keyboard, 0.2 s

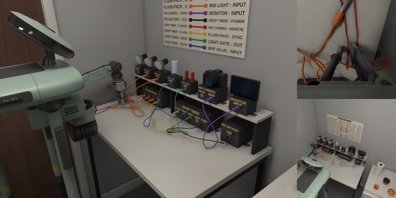R -215 607 1486, 7 100 4, -50 0 87, 21. Base. Camera 630, -2 37 93, 100 6 0

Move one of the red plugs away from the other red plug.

> d6 w4
